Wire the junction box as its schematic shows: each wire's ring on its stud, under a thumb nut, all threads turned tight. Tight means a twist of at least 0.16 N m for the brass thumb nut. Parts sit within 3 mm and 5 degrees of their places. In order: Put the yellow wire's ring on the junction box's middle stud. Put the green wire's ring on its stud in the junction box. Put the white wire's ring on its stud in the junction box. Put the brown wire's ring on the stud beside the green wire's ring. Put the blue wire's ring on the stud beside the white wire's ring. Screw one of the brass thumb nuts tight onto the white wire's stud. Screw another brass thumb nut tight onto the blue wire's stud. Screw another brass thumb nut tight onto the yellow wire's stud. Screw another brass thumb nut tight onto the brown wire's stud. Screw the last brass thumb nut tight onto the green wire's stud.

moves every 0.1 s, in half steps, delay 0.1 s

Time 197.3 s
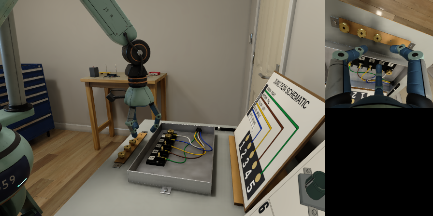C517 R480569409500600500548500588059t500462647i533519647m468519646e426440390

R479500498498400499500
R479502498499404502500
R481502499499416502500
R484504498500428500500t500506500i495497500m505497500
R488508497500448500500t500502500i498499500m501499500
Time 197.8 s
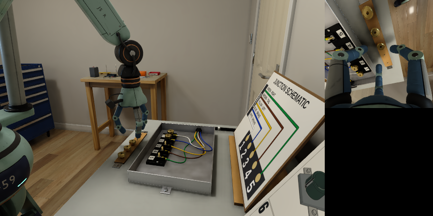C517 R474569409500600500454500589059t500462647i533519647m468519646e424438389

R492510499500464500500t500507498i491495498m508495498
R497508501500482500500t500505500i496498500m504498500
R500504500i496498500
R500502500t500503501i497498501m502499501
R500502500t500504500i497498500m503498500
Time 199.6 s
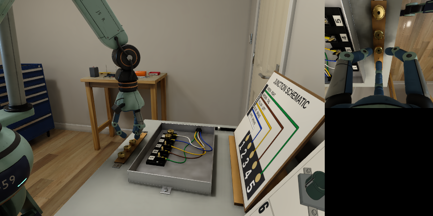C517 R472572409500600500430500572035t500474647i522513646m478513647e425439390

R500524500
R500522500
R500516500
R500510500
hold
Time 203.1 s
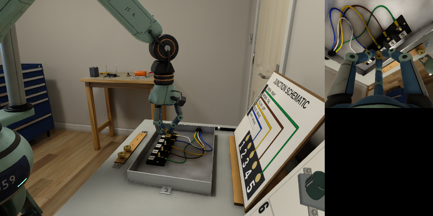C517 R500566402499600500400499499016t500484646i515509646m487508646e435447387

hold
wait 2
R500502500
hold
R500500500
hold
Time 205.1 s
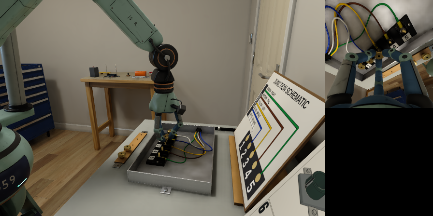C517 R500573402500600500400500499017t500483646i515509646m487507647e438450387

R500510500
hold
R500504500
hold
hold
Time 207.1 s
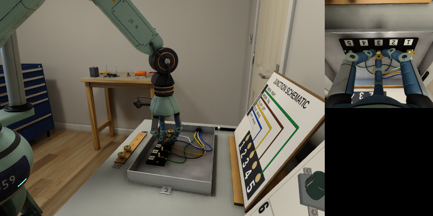C517 R500575402501600499580500560017t500483647i514508646m486507647e439452388

R497500501502610501500m512493493
R498500504502612501500
R498500504502612501500
R498500504502612501500
R499500502500610500500
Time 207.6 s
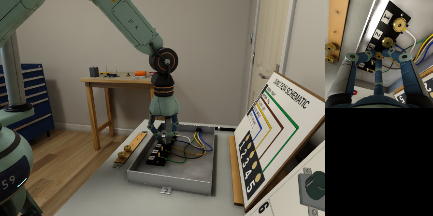C517 R500575402500600500592500461017t500484646i514509646m486507647e439452388

R501500503500610500500
R501500503500610500500
R501500503503612499500
R501500503501612498500
R501500503500612500500
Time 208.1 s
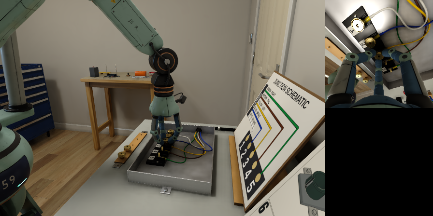C517 R500575402500600500514500401017t500484646i515509646m486508647e439452388

R501500503500612500500
R502500501500610500500
R502500501501610498500
R502500501501604498500
R500500500502566501500
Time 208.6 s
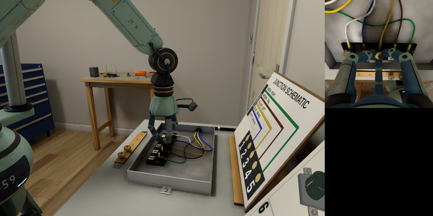C517 R500575402500600500422500437017t500484646i515509646m486508647e439452388

R500500500502524501500
R500500500500504500500t500508496i490493494m510494495
Rt500506497i492494496m508495497
hold
Rt500505498i493496497m506496498
Rt500502499i498499499m502499499
Rt500499500i501501500m499500499
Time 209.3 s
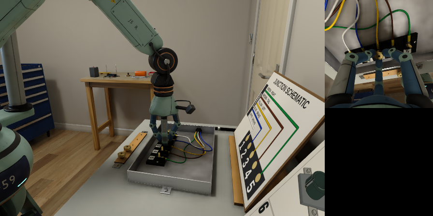C517 R500575402500600500411500453019t500482647i516509646m486509647e439452388

Rt500498500i502501500m498501499
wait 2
R500498500500492500500
R500492500500454500500i499499500
R500486500498414499500
R500490500498392499500
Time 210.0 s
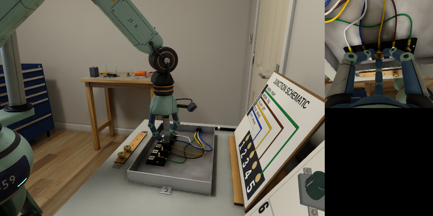C517 R500574402500600500425500434022t500481647i517510646m484509646e439451388

R500498500500390500500m499501500
R500500500499390502500t500499500i500501500
R500500500500390500500
R500500500500390500500m499500500
R500500500500388500500
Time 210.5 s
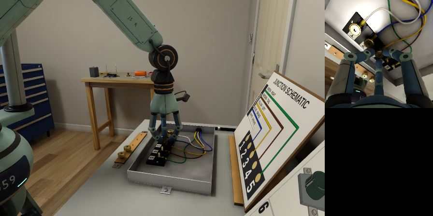C517 R500573402500600500517500401023t500480647i517510646m484510646e438451388

R500500500498388499500
R500500500498388499500
R500500500500388500500
R500500500499388502500
R500500500499390502500
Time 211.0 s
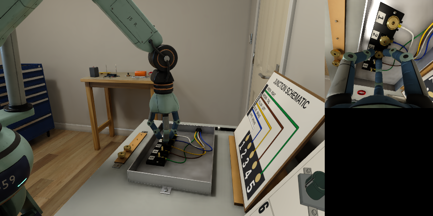C517 R500573402500600500594500465023t500480647i517510646m483510646e438450388

R500500500500388500500
R500500500500388500500
R500500500498388499500
R500500500498390499500
R500500500500388500500
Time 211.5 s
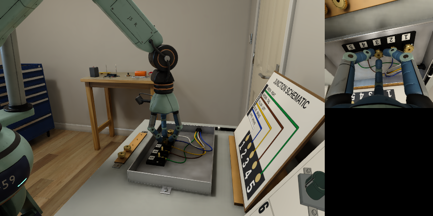C517 R500573402500600500578500563023t500480647i517510646m483510646e438451388

R500500500500388500500
R500500500500388500500
R500500500498390499500
R500500500498388499500
R500500500499388502500
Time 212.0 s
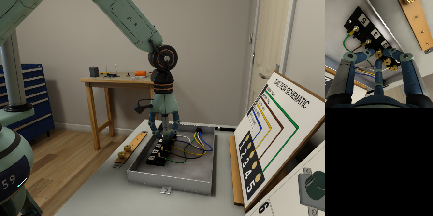C517 R500573402500600500485500599023t500480647i517510646m483510646e438450388

R500500500499388502500
R500500500500388500500
R500502500500390500500
R500506500498390499500
R500510500498396499500
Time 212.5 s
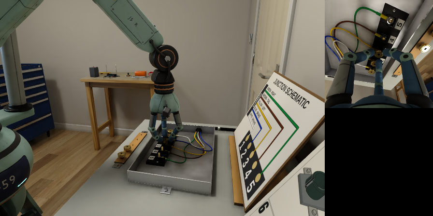C517 R500573402499600500407500537023t500480647i517510646m483510646e438451388

R498508499500434500500
R500502500
R500498500500496500500
hold
R500500500
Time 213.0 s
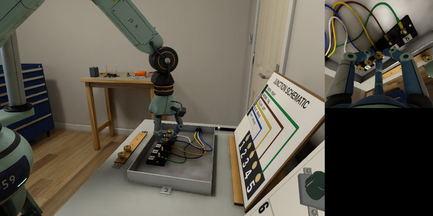C517 R500574402500600499400500498023t500480647i517510646m483510646e439451388

Rt500505500i496497500m504498500
hold
Rt500503500i499499500
Ri499499499m501500500
Rt500505498i494496497m505497498
Rt500509496i489493495m509494495
R500502500500508500500t500512495i486492493m512493493
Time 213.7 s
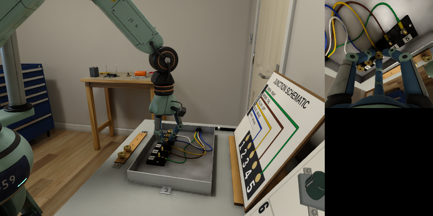C517 R500574402500600499400500498018t500483647i515509647m486508647e439451388

R500500500501546498500t500510495i489493494m510494494
R500500500501588498500t500508496i491494495m507496496
R500500500502608501500i491494496m506495497
R500500500502612501500t500509496i490494495m508494496
R500500500500610500500t500510495i489494494m509493495
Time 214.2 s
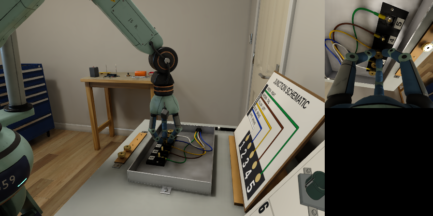C517 R500574402500600500419500559017t500483647i515508647m487509646e439451388

R500500500500610500500t500511495i487493493m510492494
R500500500500612500500
R498500499502610501500i488493494
R498500499502612501500
R498500499500614500500
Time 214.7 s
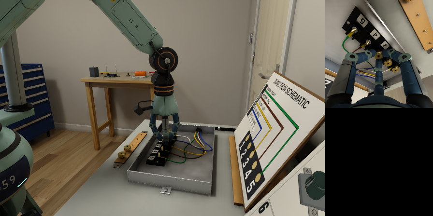C517 R500574402500600500509500600017t500483647i514509646m486508646e439451388

R499500502500612500500
R497500501500612500500
R498500499502612501500
R497500501502610501500
R497500501500610500500i489491494m511491494
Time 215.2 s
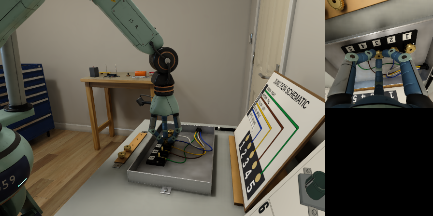C517 R500574402500600500591500542017t500484646i514509646m486508646e439451388

R499500502500612500500
R499500502500612500500
R497500501500610500500
R497500501500612500500
R499500502503612499500
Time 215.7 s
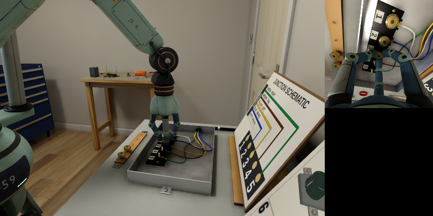C517 R500574402500600499583500444017t500484646i514509647m486509646e439452388

R499500502503612499500
R499500502500612500500
R499500502500610500500
R499500502500612500500
R499500502500612500500
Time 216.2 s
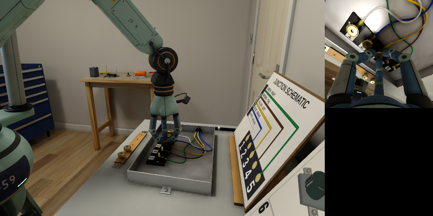C517 R500575402500600500494500400017t500484646i514509647m487509646e439451388

R499500502500612500500
R499500502501612498500
R499500502503604499500
R502500501502564501500
R502500501500524500500
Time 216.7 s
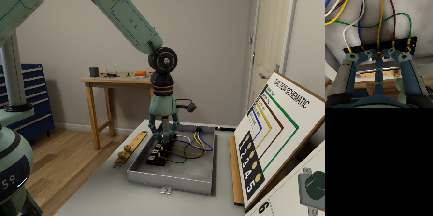C517 R500575402500600500414500450017t500483647i515508647m487508646e439451388

Rt500509496i489493494m507491495
R500500500500500500500t500510496i488492494m508491494
Rt500508497i491494495m507493495
Rt500503499i497498499m503498499
Rt500499500i501501500m499501500
Rt500497500i503501500m498502500
Ri502501500
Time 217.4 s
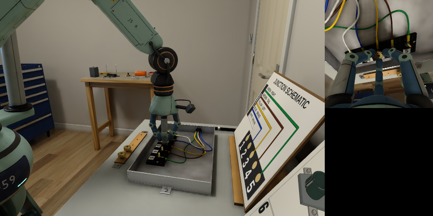C517 R500574402500600500411500454020t500482647i516509647m486509646e439451388

hold
R500500500500492500500m499500500
R500494500500454500500m498500500
R500490500500412500500
R500492500500392500500
R500498500498390499500
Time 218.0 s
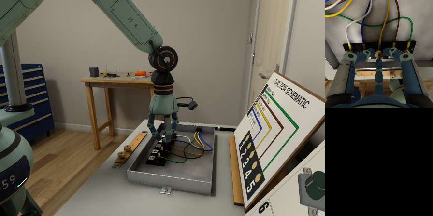C517 R500573402500600500432500427024t500480647i517510647m484510646e438451387

R500500500498390499500
R500500500500390500500
R500500500500390500500
R500500500500388500500
R500500500499388502500
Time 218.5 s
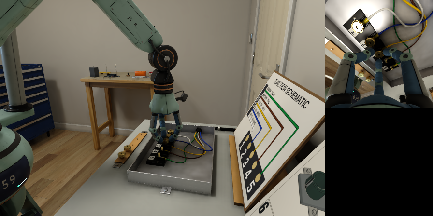C517 R500573402500600500528500404024t500480647i517510647m483510646e438451387

R500500500497388501500
R500500500498388499500
R500500500500390500500
R500500500500390500500
R500500500500388500500
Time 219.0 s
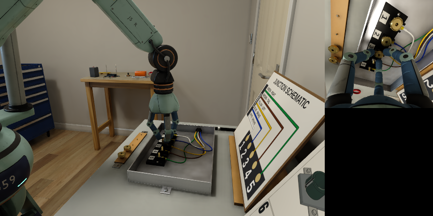C517 R500573402500600500597500475024t500480647i517510647m483510646e438451388

R500500500500388500500
R500500500499388502500
R500500500497390501500
R500500500498390499500
R500500500500388500500
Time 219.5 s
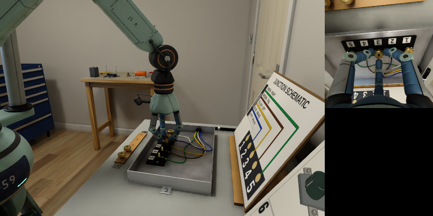C517 R500573402500600500570501571024t500480647i517510647m483510646e438451388

R500500500500388500500
R500502500500390500500
R500500500500388500500
R500500500498388499500
R500500500498388499500
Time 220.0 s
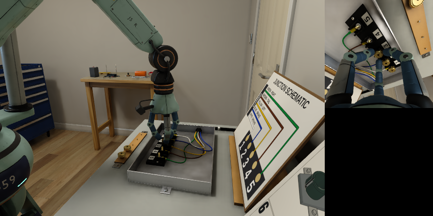C517 R500573402500600500474500597024t500480647i517510647m483510646e438451387

R500500500500390500500
R500500500500388500500
R500506500498388499500
R500510500498396499500
R500508500500434500500
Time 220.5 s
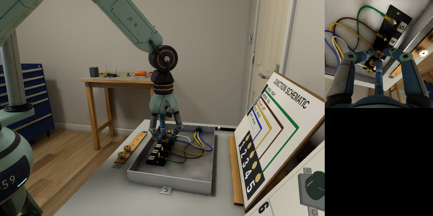C517 R500574402500600500404500527024t500480647i517510647m483510646e438451388

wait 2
R500500500500500500500
hold
Rt500506500i495497500m503498501
hold
Rt500501499i494497499m504497500
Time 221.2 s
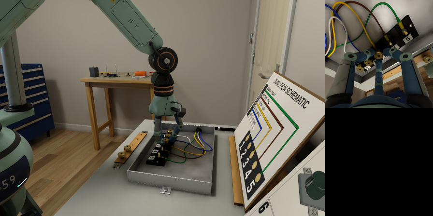C517 R500575402500600500400500498024t500480647i517510647m483510646e439451388

Rt500500499i499500499m505497500
Rt500506498i494497497m504497498
Rt500511496i490494495m508496495
R500500500500508500500t500512496i489493495m509495495
R500500500500546500500t500510496m509495495
R499500502500588500500
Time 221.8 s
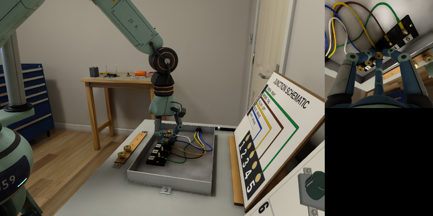C517 R500575402500600500400500500017t500483647i515508647m486508647e439451388

R497500501500608500500i489494494
R497500501502610501500t500510496i487494494m509493495
R499500502502612501500t500512495i486494493m510492494
R500498500500612500500t500513494i485494492m511491493
R499500502500612500500
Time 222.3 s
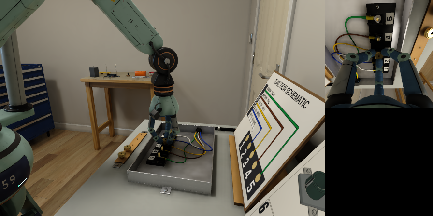C517 R500575402500600500440500580017t500483647i515507647m487509647e439451388

R499500502502612501500
R499498502502610501500
R499498502500612500500
R499498502500612500500
R500498500502612501500
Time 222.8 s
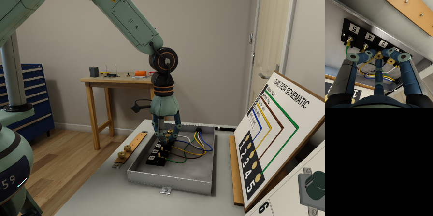C517 R500575402500600499539501592017t500484647i514507647m486508647e439451388

R500500500502612501500
R500500500500612500500
R499498502500612500500
R500498500501610498500
R500500500501610498500t500510496i488496495m511491494
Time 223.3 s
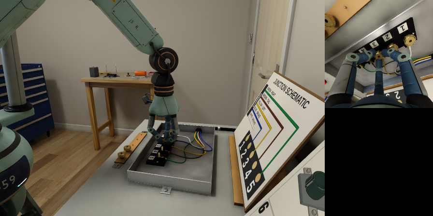C517 R500575402499600500599501513016t500484647i514507647m486509647e439452388

R500498500500612500500t500511495i486495494m512490493
R500498500502612501500i486494493
R500500500500612500500m513490492
R498500499500610500500
R498500499500612500500
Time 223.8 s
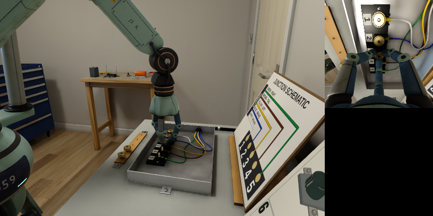C517 R500575402500600500561500421017t500484647i514508647m486509647e439452388

R498498499500610500500
R498498499500612500500
R498500499500614500500
R497500501500612500500
R497498501500612500500
